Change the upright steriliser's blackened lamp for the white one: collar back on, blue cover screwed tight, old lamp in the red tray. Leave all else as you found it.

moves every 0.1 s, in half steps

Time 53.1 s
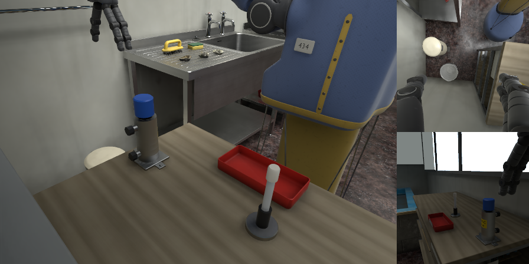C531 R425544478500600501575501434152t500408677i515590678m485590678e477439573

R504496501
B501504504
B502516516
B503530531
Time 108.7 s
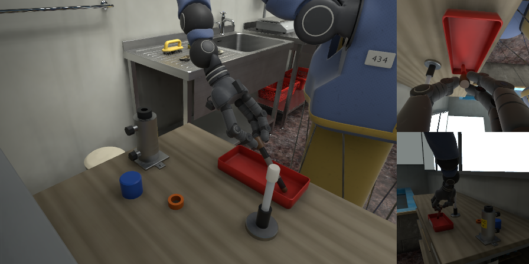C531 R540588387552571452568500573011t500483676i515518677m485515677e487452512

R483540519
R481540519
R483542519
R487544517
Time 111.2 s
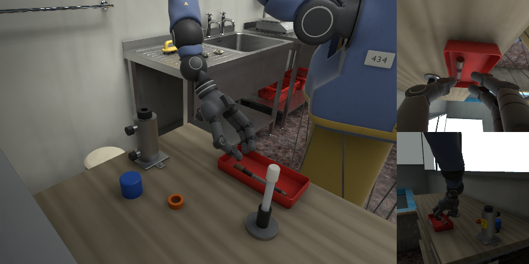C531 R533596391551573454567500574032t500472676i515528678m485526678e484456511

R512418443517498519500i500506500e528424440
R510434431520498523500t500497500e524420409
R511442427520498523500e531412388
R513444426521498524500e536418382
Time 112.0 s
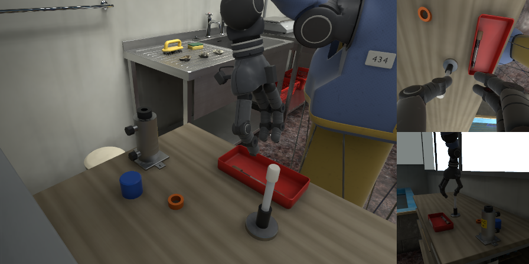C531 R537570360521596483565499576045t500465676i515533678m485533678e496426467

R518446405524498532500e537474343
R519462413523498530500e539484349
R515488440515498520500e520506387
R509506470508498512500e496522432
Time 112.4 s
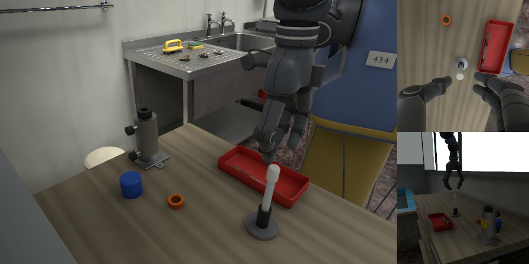C531 R540563343502600499564499577045t500465676i515533678m485533678e504423437

R502506493e482526472
Re477524493
Re476522498
R504498499
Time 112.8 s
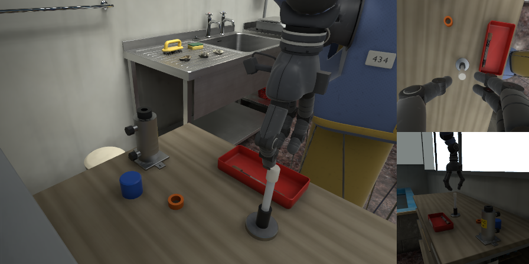C531 R539564342500600501563500577045t500465676i515533678m485533678e500427433

Re489512499
hold
hold
hold
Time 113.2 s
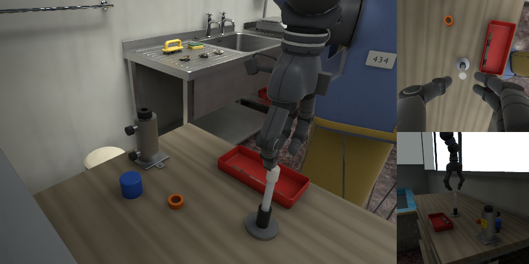C531 R540564341500600500563500578045t500465676i515533678m485533678e500428433

hold
R500512500t500503500i500497500m500497500e477528493
R498526501t500511500i500489500m500489500e458552487
R498536501t500511500i500489500m500489500e452562483
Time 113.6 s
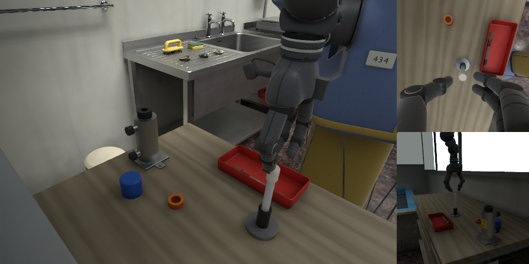C531 R539567342500600501563500578038t500469676i515530678m485530678e495433431

R500538500t500511500i500488500m500489500e456560481
R503530501t500508500m500493500e463552485
R503518503t500503499i500498499m500498499e474538492
Rt500502500i500498500m500498500e484522497
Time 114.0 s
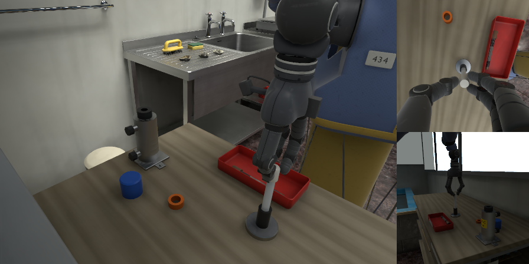C531 R539574342500600501563500578016t500480676i515519678m485519678e488443428

R503500501t500504500i500496500m500496500
Rt500503501m500497501
Rt500499500i500501500m500501500
Rt500503498i500498499m500498499
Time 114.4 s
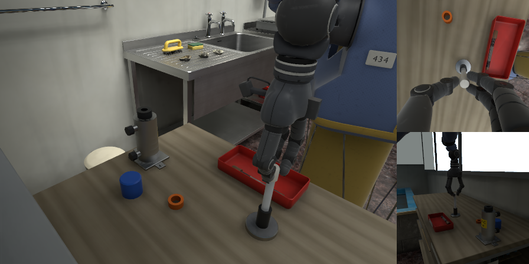C531 R539574342500600501563500578015t500481677i515518678m485519678e488444428

Rt500507497i500495498m500495498
R503496501t500509497i500494498m500493498
R504482501500502500500i500494498
R504462501500504500500t500508497i500493498m500493498
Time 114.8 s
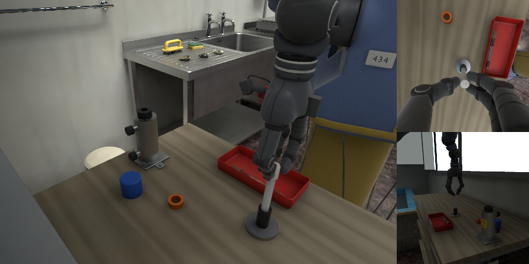C531 R539572341500600501564499577011t500483676i515517678m485518678e488443429

R503432501498508501500
R499406504500514500500e512468542
R485394518501516502500e509470558
R466396531501518502500e502478573
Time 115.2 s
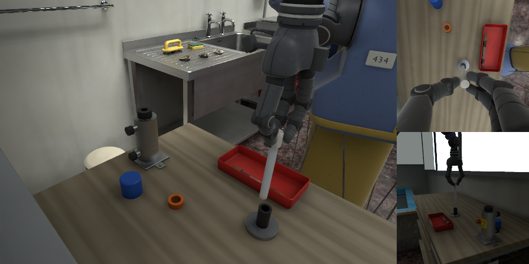C531 R537556343500600500570500571011t500483676i515516678m485517678e491437438

R445414549500520500500e490492588
R428438563502520499500e480506596
R417458573503518501500e474522596
R412470577503516501500
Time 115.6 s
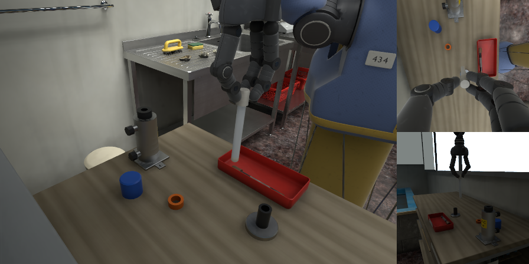C531 R522541355500600500580500561011t500483676i515516678m485517678e487437459

R412474577503516501500
R414476576503516501500
R417478573501516504500
R421480572501514504500e497518577
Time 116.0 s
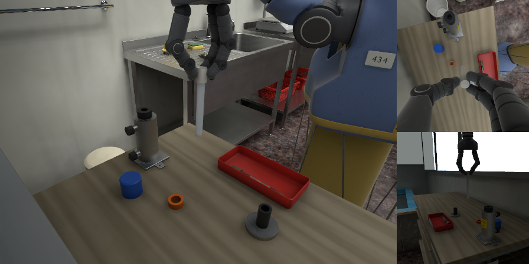C531 R501536374500600499587500549011t500483676i515516678m485517678e483445480

R424480568503514503500e517494574
R422478569503514501500e529482572
R419476572503514501500e533480571
R414476576503516503500e542470566
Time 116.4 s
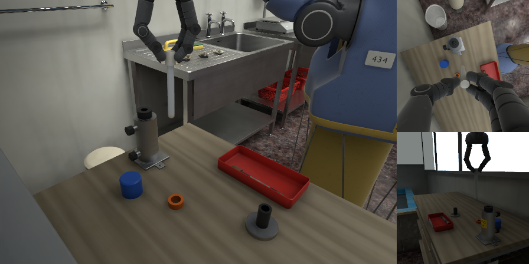C531 R483531389501600500592499540011t500483676i515516678m485517678e488443497

R412482577503518503500e558450558
R413490574501518504500e569436546
R430500562501516504500e561442530
R457514540501512502500e542460511
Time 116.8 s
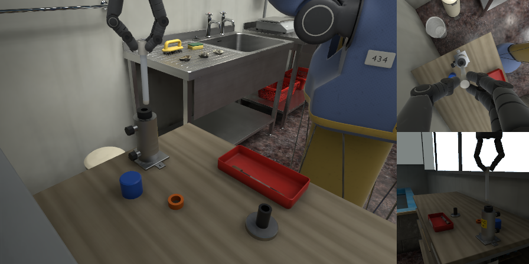C531 R467530403501600500596499529011t500483676i515516678m485517678e500432507

R478520522501508502500e523478499
hold
R499500504
hold
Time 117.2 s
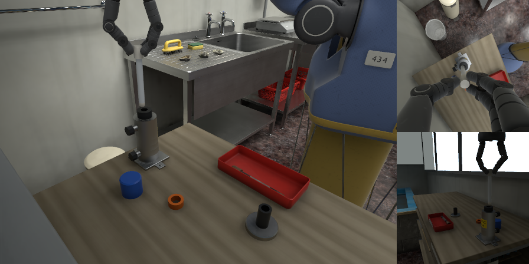C531 R465533405500600500597500526011t500483676i515516678m485517678e504428508

R503496503501500502500
R504496501
hold
hold
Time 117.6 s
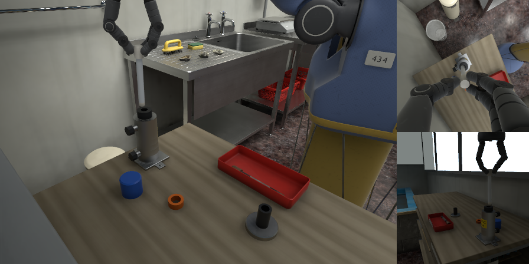C531 R465533405500600501597500526011t500483676i515516678m485517678e504428507

hold
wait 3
R505496502
hold
hold
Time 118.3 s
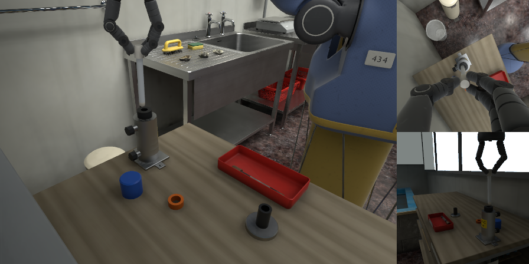C531 R465533405500600501597500526011t500483676i515516678m485517678e504428508

hold
R504498501
R508502499
R511504501
R509506501
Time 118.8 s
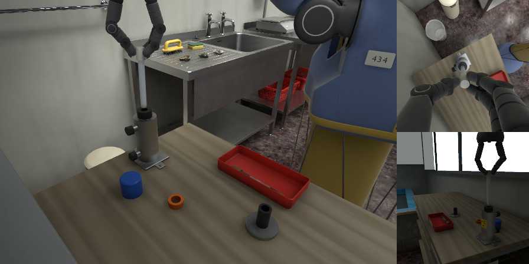C531 R466534405500600501597500526011t500483676i515516678m485517678e504429508

R505506502
R503508501
R503508501m500492497
hold
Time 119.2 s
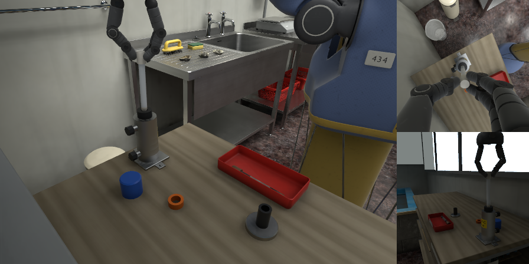C531 R466536405500600501597500526011t500483676i515516678m485517678e503430508

R504498501
hold
hold
R501518502
R498540501
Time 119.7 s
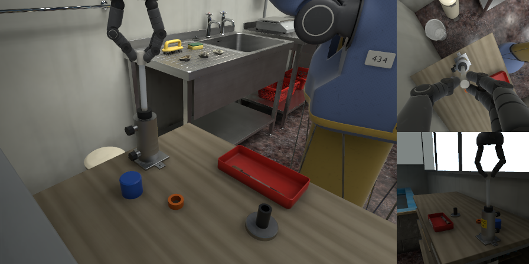C531 R466538405500600501597500526011t500483676i515516678m485517678e502431508

R496556501
R496562501
R500566500
R502564499
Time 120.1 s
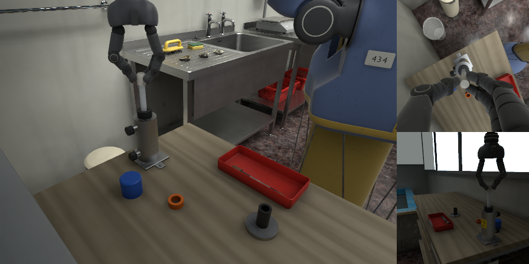C531 R465550405500600501597500526011t500483676i515516678m485517678e495438507

R503564501
R503562501
R503550501
R503534501
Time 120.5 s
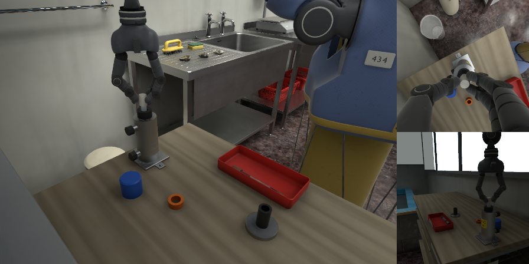C531 R465566405500600501597500526011t500483676i515516678m485517677e489445506

R503514501
R503502501t500506498i500495498m500494498
Rt500505499i500496499m500495498
hold
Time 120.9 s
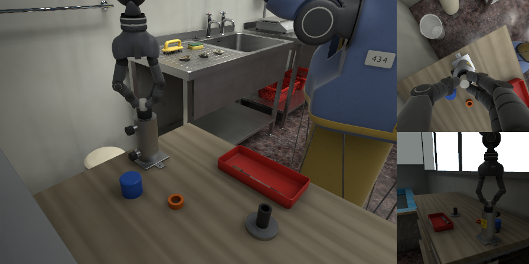C531 R465568405500600501596500526011t500483676i515516678m485517678e488446506

Rt500505498
hold
hold
Rt500503499i500498499m500497499
R503496501500502500500t500500501i500499500m500500501
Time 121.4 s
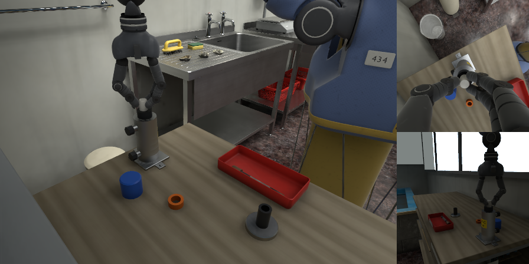C531 R465568405500600501597500526012t500482676i515517678m485517678e488446506

R503496501500504500500t500498500i500502500m500502500
R503494501t500497500i500503500m500503500
R504476501500502500500t500496500i500504500m500504500
R507460496t500492500i500508500m500508500
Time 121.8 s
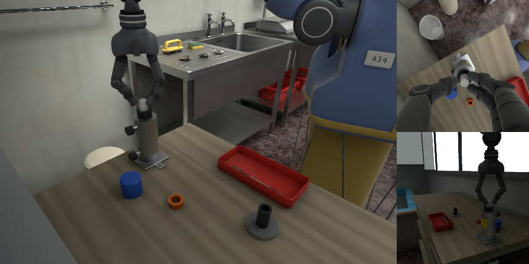C531 R465565405500600501597500524020t500478677i515520678m485521678e489445506

R526476464t500485500i500515500m500515500
R544510432500498500500t500479500i500522500m500522500
R548540418t500483500m500516500
R547556420e481494407
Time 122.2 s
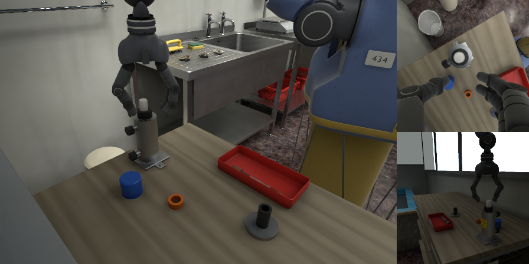C531 R473569390500600501597500525062t500457677i515541678m485542678e487443494

R546562425e483496407
R549560426e479510408
R547562427
R544564426497498499500
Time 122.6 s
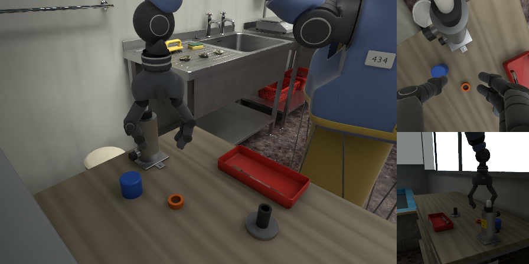C531 R482583374500600502597500525065t500455677i515543678m485543678e484442472

R544568426
R544574430
R537570443
R524556466
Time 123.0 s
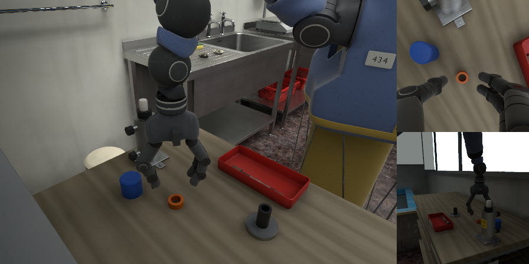C531 R489597361500600502597500526065t500455677i515543678m485543678e481447449

R512534485
R505514496
R502502499
hold
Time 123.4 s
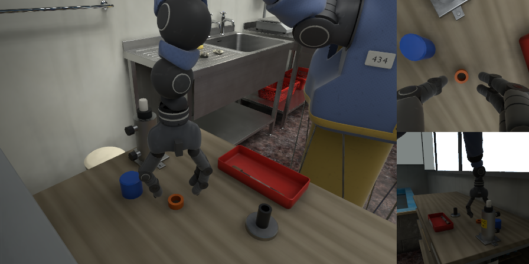C531 R491602359500600501597500526065t500455677i515543678m485543678e480449446

hold
hold
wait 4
R501496502
hold
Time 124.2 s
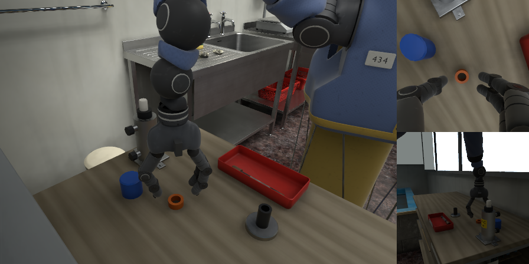C531 R490602359500600501597500526065t500455677i515543678m485543678e480449446

hold
hold
R500516500t500508500i500492500m500492500
R496534499t500512500i500488500m500488500
R496538499t500512500i500488500m500488500
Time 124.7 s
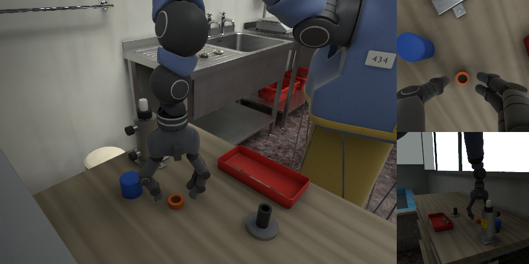C531 R490606359500600501597500526052t500462677i515537678m485537678e479452444

R500528500t500513500i500488500m500488500
R503512501t500513500i500488500m500488500
Rt500503499i500498500m500498500
Rt500506498i500495499m500495499
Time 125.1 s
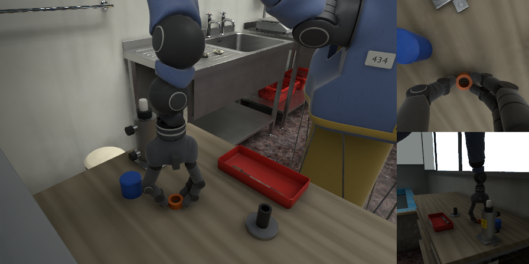C531 R489611359500600501597500526029t500474677i515526678m485526679e478454442

Rt500511496i500492497m500492497
Rt500513495i500490496m500489496
Ri500491497
Rt500513496i500491498m500489497
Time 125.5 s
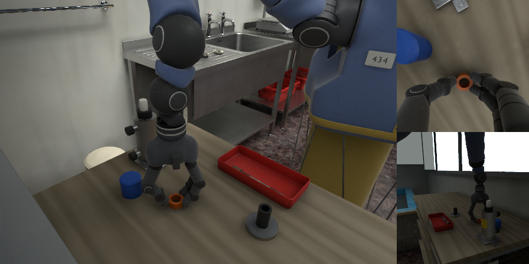C531 R489611359500600501597500526025t500476676i515523677m485525678e478454442

hold
R503494501
R503478501
R503454501
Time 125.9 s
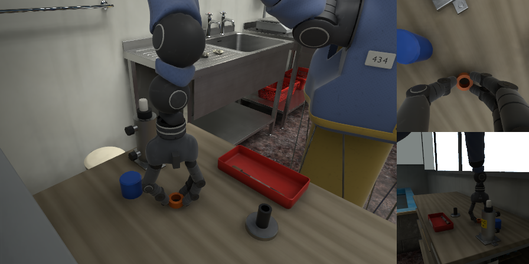C531 R489609359500600501597500526025t500476676i515524678m485525678e478453443

R499422509t500508497i500494498m500491497
R495400516
R488392532
R479396543t500511497i500493498m500490498
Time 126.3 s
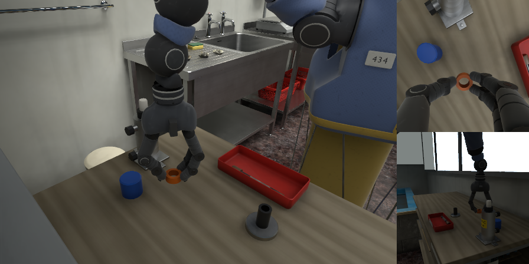C531 R488590362500600500597500526026t500476676i515523678m485525678e482444456

R470406559t500512496i500492498m500489497
R463416570t500513496
R460426579i500491497
R458432586503498501500
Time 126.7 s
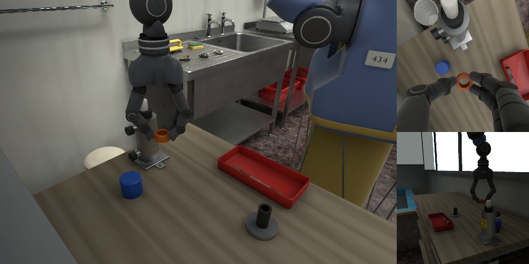C531 R480572377500600500597500526025t500476676i515523678m485525678e486440478

R457436589
R457438589
R456444587
R458456582
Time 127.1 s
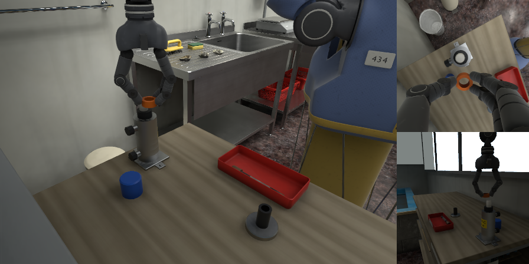C531 R470559396500600500596500527025t500476676i515523678m485525678e491439500

R468480562
R481504536
R493510515
Rt500508497i500495498m500491497
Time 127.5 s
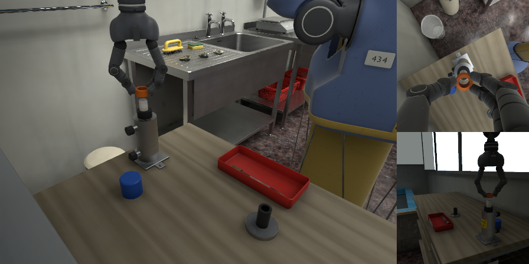C531 R465558405500600500596499527025t500476676i515523678m485525678e493440507

R503496503
hold
Rm500492498
hold
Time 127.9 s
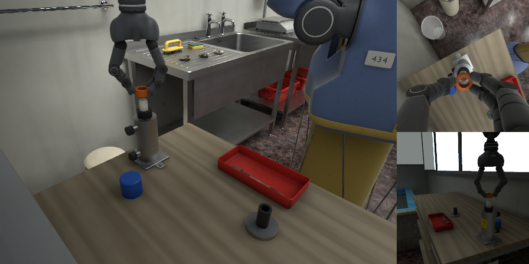C531 R465558405500600501596500527026t500475676i515523677m485525678e493440507

hold
hold
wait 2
R504496499
hold
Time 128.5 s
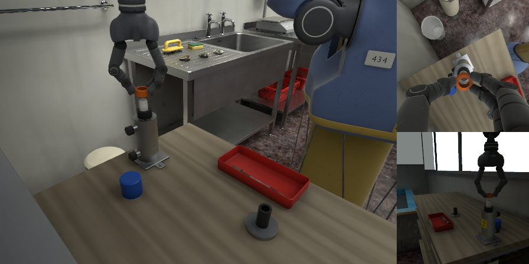C531 R465558405500600501596500527026t500476676i515524677m485525678e493440506

hold
hold
R503504503
R503512503
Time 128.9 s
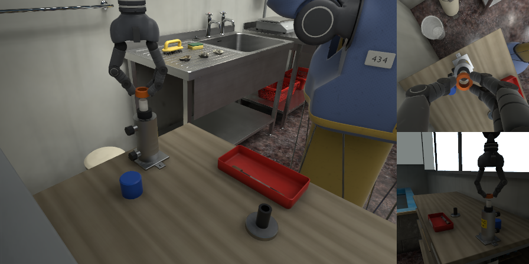C531 R465559405500600501596500527026t500476676i515524677m485525678e493440506

R503516501
R502516499
R503516501
R504516501498500501500
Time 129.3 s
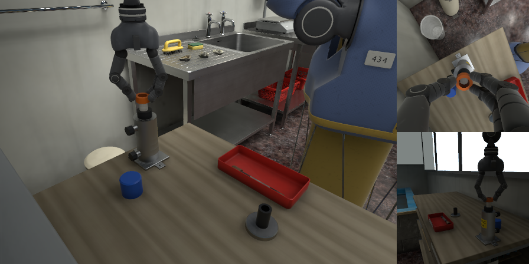C531 R465564405500600501596500526026t500476676i515524677m485525678e491442506

R504514501
R503514501
R503514501
R504514501
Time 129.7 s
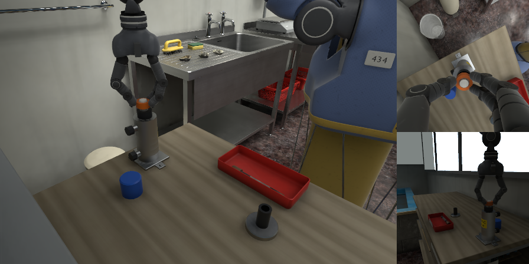C531 R465567405500600500596500527026t500476676i515524677m485525678e490445506

R504508501
hold
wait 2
Ri500495499m500491497
hold
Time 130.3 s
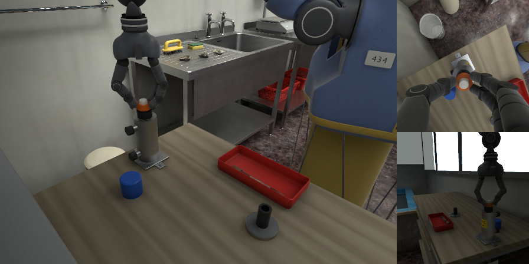C531 R465568405500600500596500527026t500476676i515524677m485525678e489445506

hold
R503500501t500504499i500497500m500495499
R503502501t500501500i500500499m500500501
Rt500499500i500502500m500502500
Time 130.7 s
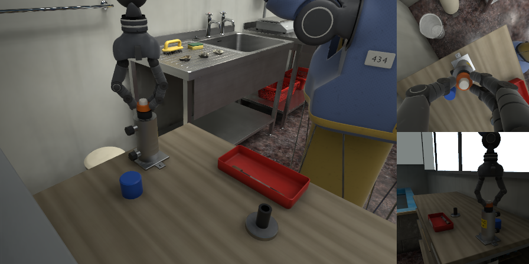C531 R465569405500600500596500527027t500475676i515524678m485526678e489446506

R503494501t500497500i500503500m500503500
R503478501500494500500t500496500i500504500m500504500
R503460497500484500500t500491500i500508500m500508500e515476495
R500452470500468500500t500484500i500516500m500515499e514464468
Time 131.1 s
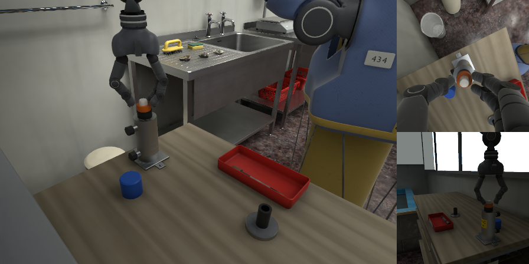C531 R465565405500600500595500532037t500470677i515529678m485531679e491443506

R498456439500458500500t500478500i500522500m500521499
R494482415500456500500t500478500i500522500m500521500
R493506405500458500500i500515500
R493530407498458501500i500508500
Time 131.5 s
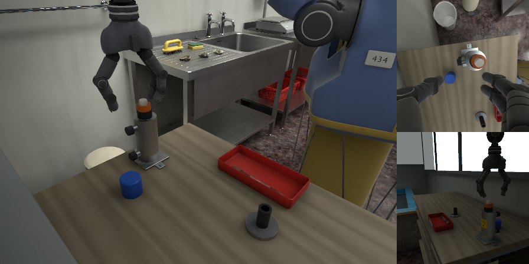C531 R463561388500600502580499560086t500445677i515553678m485554678e491436487

R494546409496456501500
R495566424496452501500
R497584442498450501500
R498594465496454501500
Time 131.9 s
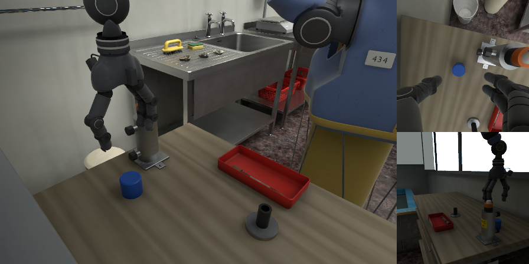C531 R461576371500600502554498584091t500443677i515556678m485556678e487438466

R502594480496460501500
R502578493496470501500
R502552499496480501500
R503524503498488501500
